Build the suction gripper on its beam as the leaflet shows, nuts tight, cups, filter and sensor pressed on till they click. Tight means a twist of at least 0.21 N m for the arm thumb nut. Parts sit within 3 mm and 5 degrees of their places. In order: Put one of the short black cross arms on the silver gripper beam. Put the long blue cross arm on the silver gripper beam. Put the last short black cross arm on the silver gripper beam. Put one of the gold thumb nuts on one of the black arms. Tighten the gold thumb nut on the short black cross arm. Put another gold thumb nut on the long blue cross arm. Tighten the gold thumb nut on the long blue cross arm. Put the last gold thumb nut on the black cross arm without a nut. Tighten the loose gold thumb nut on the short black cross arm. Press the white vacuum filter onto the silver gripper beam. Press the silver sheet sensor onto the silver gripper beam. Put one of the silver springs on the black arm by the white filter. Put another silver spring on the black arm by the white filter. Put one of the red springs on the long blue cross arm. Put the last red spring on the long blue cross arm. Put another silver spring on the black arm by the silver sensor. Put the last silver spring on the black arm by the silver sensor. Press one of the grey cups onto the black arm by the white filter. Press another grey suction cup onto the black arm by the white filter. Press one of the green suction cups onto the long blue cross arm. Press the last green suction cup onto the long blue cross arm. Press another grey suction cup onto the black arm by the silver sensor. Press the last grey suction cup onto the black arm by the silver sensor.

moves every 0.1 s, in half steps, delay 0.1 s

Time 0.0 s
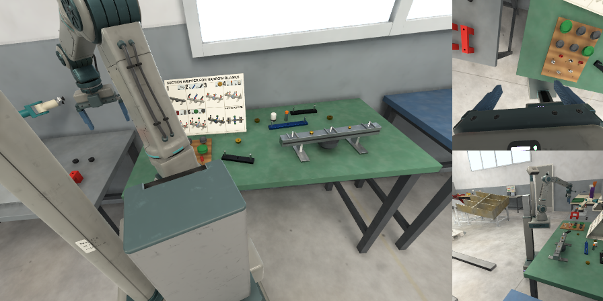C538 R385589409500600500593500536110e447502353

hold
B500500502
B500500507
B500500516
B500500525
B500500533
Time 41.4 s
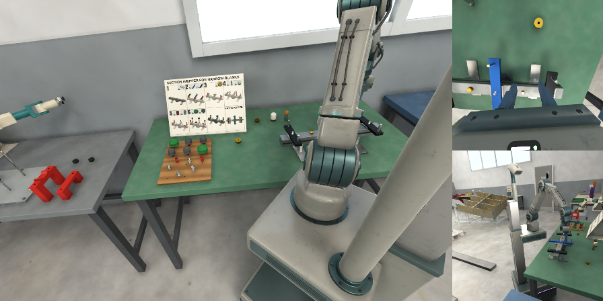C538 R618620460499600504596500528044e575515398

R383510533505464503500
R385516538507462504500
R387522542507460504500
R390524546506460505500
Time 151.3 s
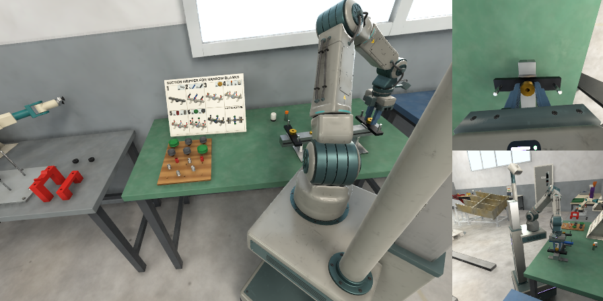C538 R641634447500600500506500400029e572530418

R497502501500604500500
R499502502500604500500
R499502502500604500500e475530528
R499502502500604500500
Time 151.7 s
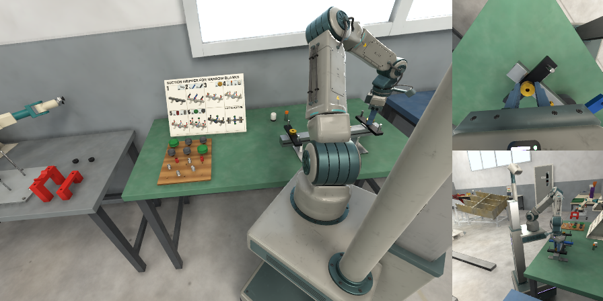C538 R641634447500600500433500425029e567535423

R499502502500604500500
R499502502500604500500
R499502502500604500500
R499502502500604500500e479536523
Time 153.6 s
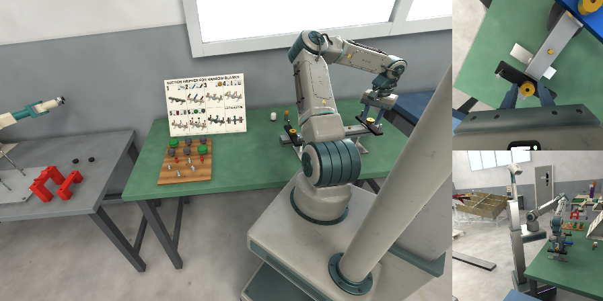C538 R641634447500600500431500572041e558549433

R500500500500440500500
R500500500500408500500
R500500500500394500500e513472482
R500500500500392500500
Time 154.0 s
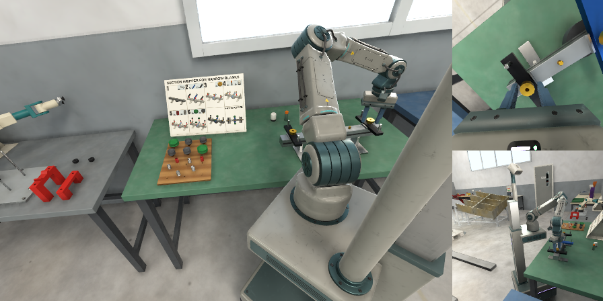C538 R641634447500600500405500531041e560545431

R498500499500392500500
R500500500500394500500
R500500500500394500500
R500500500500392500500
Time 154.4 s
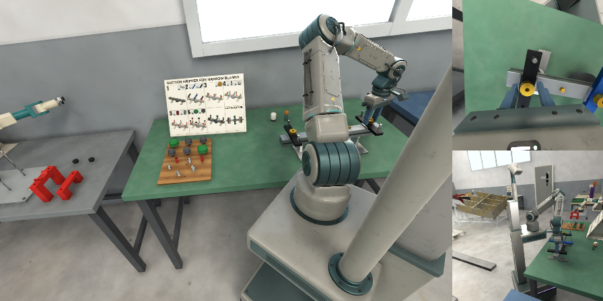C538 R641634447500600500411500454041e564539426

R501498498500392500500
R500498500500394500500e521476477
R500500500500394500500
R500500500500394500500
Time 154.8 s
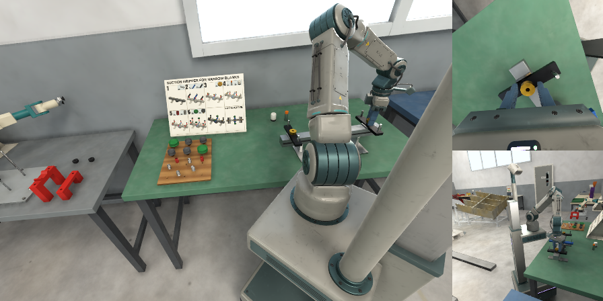C538 R641634447500600500472500404041e569532420

R500498500500392500500
R500500500500392500500
R500500500500394500500
R500500500500394500500
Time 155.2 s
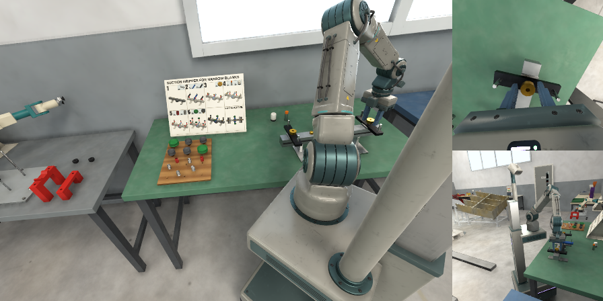C538 R641634447500600500550500413041e575528414

R498500499500394500500
R500498500500392500500e520488479
R501498498500392500500
R500500500500394500500
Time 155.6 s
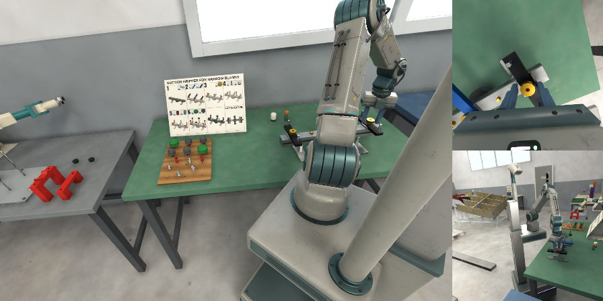C538 R641634447500600500597500476041e580524409

R500500500500394500500
R500500500500394500500
R500500500500394500500
R501500498500392500500
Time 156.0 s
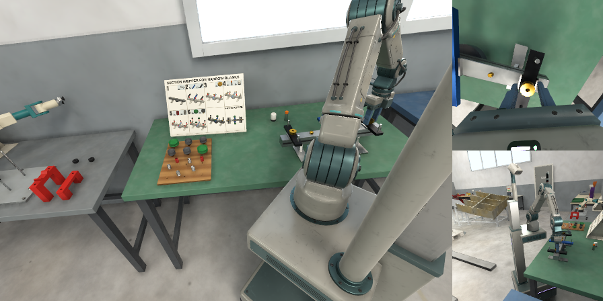C538 R641634447500600500585500552041e585522404

R500500500500392500500
R500500500500394500500
R500498500501394498500
R500498500501410498500
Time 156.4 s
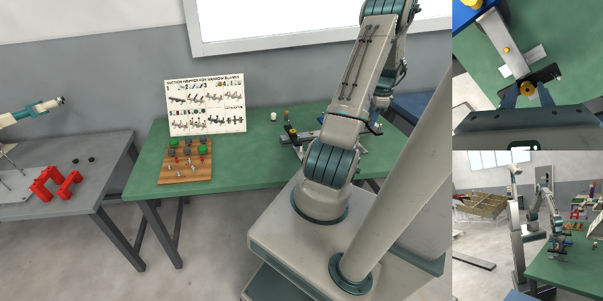C538 R641634447500600500521500598041e591521399

R500500500500450500500
R500500500
hold
hold
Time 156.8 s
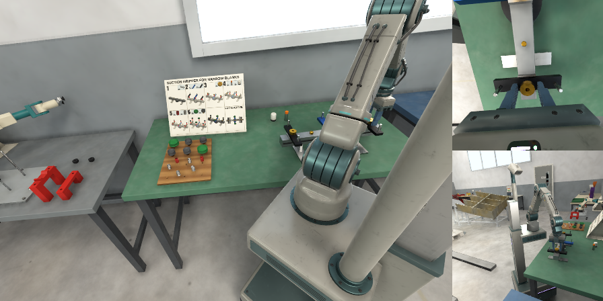C538 R641634447500600500489500599041e594521396

R500500500500500500460
hold
hold
hold
R498500499500518500500
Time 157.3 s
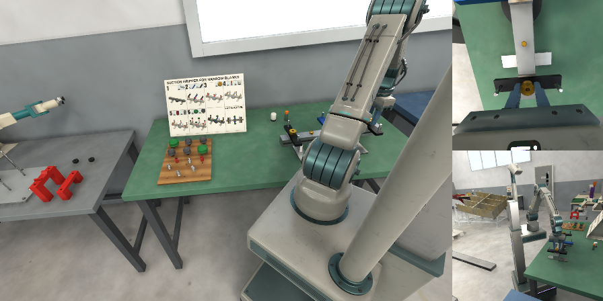C538 R641634447500600500489500599028e594521396

R498500499500558500500
R498500499500592500500
R498500499500606500500
R498500499500608500500
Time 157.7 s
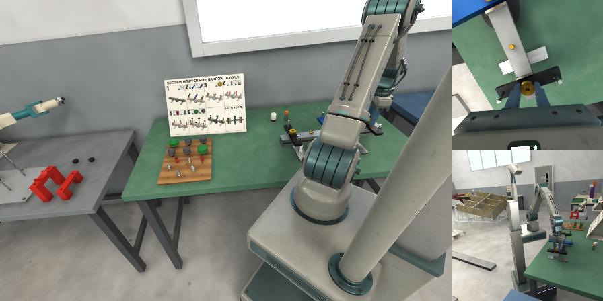C538 R641634447500600500527500596028e591521398

R500500500500606500500
R499500502500606500500e470508528
R499500502500608500500
R499500502500608500500
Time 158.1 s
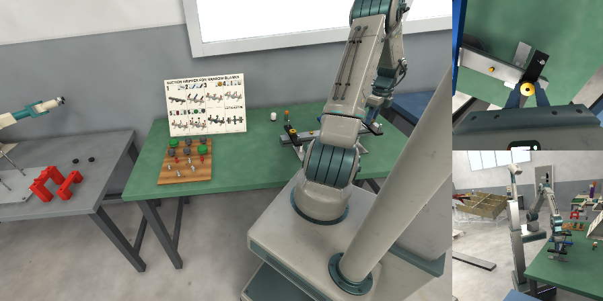C538 R641634447500600500583500556028e586522404

R500500500502606501500
R500500500500606500500
R500502500500608500500
R500502500500608500500
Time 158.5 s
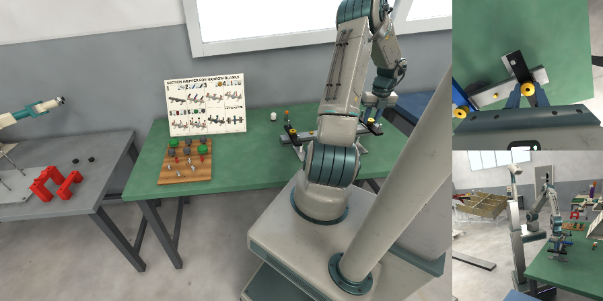C538 R641634447500600500595500470027e580524409

R500502500500606500500
R500502500500606500500
R500502500500608500500e471522530
R500502500500608500500
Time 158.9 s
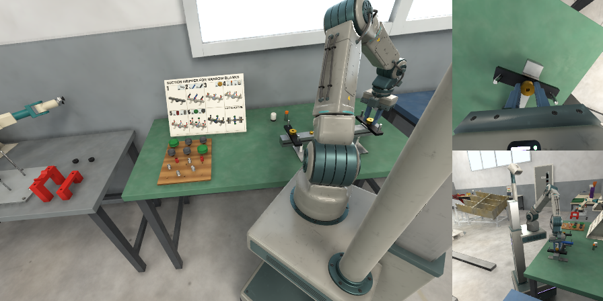C538 R641634447500600500553500415027e575527414

R500502500500608500500
R500502500500606500500
R500502500500606500500
R500502500500608500500
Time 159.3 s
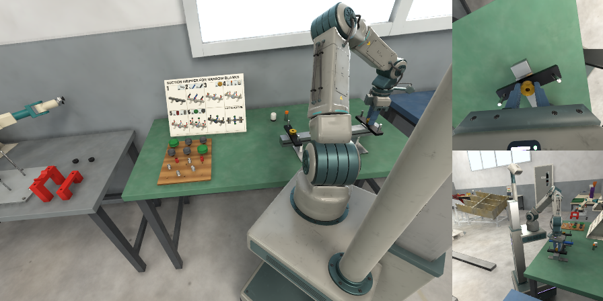C538 R641634447500600500476500403027e569532420

R500502500500608500500e474532530
R500502500500606500500
R498502499500606500500
R498502499500608500500
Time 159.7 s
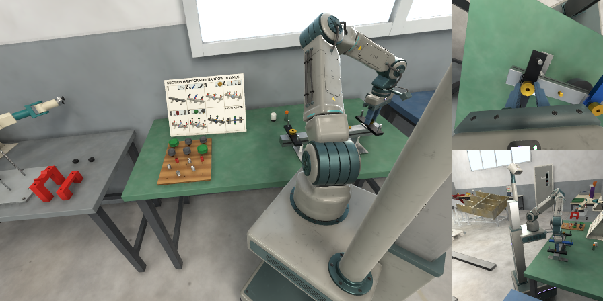C538 R641634447500600500409500459027e564539426

R498502499500608500500
R498502499500608500500e481536524
R498502499500606500500
R498502499500590500500
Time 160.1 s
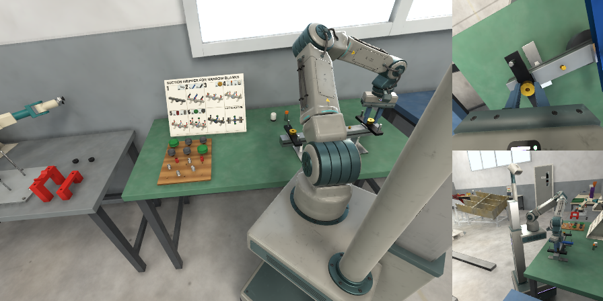C538 R641634447500600500407500537027e560545431

R498502499500550500500
hold
hold
R498502499500500500515
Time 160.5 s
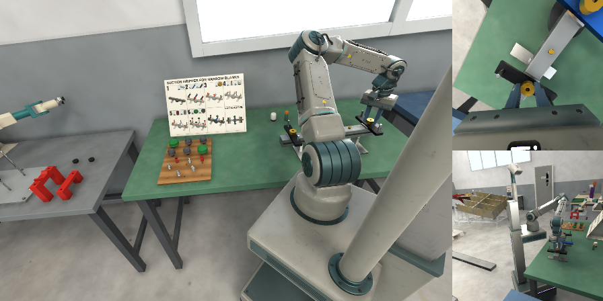C538 R642634447500600500430500572027e558549433

R498502499500500500513
hold
hold
R500498500500496500500
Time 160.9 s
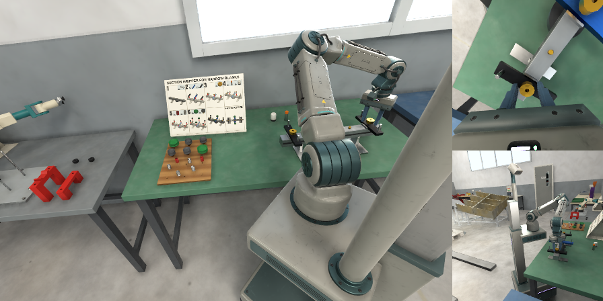C538 R641634447500600500431500572040e558549433

R500500500500464500500
R500500500500422500500e511480487
R501500498500398500500
R500498500500392500500
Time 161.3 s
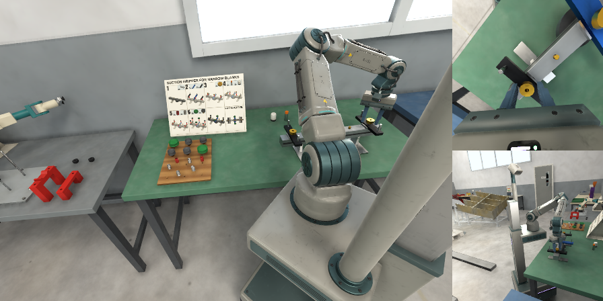C538 R641634447500600500413500550040e559547432

R500498500500392500500
R500500500500394500500e519472480
R500500500500394500500
R500500500500392500500
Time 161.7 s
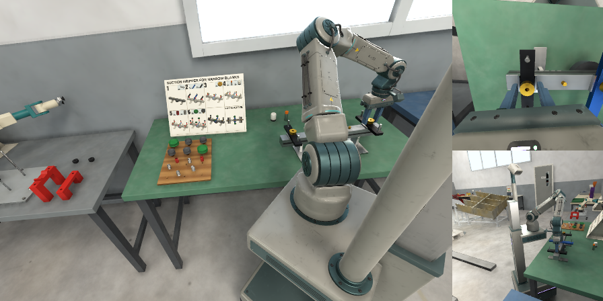C538 R641634447500600500404500472040e563540427

R501498498500392500500
R500498500500394500500
R500500500500394500500
R500500500500394500500e522480478
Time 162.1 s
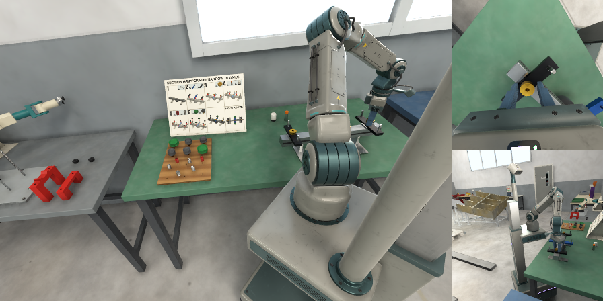C538 R641634447500600500453500412040e568533421

R500500500500392500500
R500500500500392500500
R501498498500394500500
R500498500500394500500
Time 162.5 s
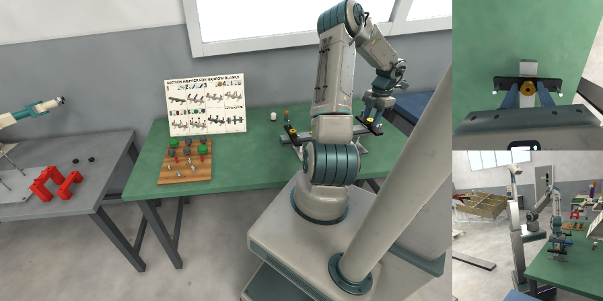C538 R641634447500600500522500402040e574529416

R500498500500394500500
R500500500500392500500
R500500500500392500500
R500500500500394500500
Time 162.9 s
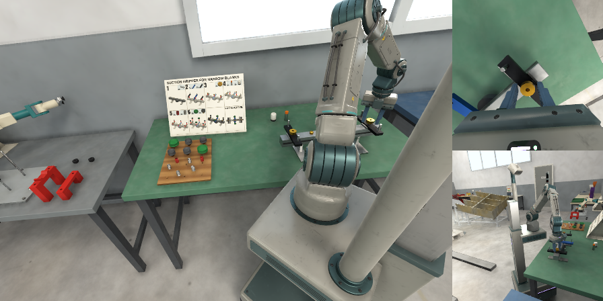C538 R641634447500600500590500457040e579525410

R502500501500394500500
R500500500500394500500
R500500500500394500500
R499498497501392498500e519494480
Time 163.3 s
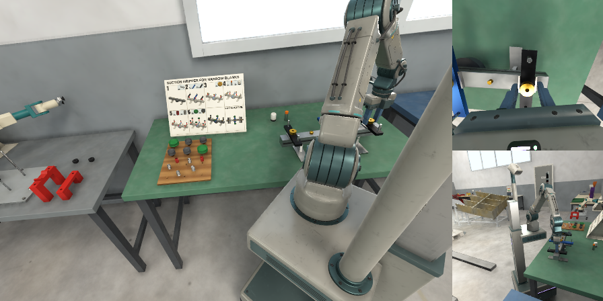C538 R641634447500600500597500525040e585523404

R501500498501392498500
R500500500500394500500
R500500500500394500500
R500500500500396500500
